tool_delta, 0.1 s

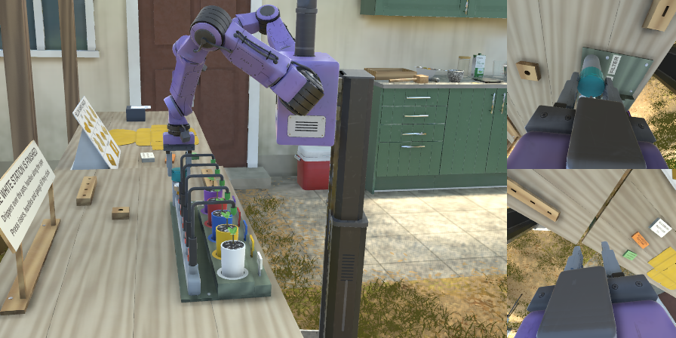R -252 369 2143, 0 100 0, -83 0 56, 38. L -221 507 1687, 0 100 0, 99 0 17, 47. Base. Camera 626, 1 28 96, 100 -2 0

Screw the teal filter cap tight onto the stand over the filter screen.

R500500500 L500499500500500579496 B500500500
